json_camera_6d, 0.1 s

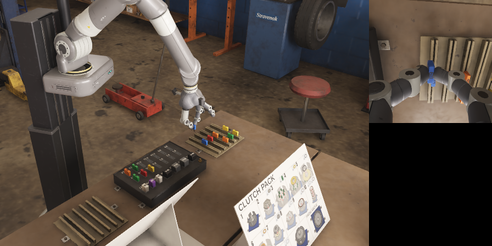R 37 2 1686, 7 81 58, 66 -47 59, 2, tips 0 -13 175, 30 108 170, 0 12 177, -30 109 169. Base. Camera 983, 2 -86 -52
{"arm": {"position": [0.037, 0.002, 1.686], "rotation": [-0.749, -0.344, 0.566, 0.659, -0.471, 0.586], "gripper": 0.002, "thumb": [0.000, -0.013, 0.175], "index": [0.030, 0.108, 0.170], "middle": [0.000, 0.012, 0.177], "ring": [-0.030, 0.109, 0.169]}, "base": [0.000, 0.000, 0.000]}

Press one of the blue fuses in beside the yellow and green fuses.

{"arm": {"position": [0.003, 0.011, 1.649], "rotation": [-0.748, -0.351, 0.564, 0.661, -0.468, 0.586], "gripper": 0.000, "thumb": [0.000, 0.011, 0.162], "index": [0.030, 0.102, 0.173], "middle": [0.000, -0.026, 0.154], "ring": [-0.030, 0.101, 0.173]}, "base": [0.000, 0.000, 0.000]}
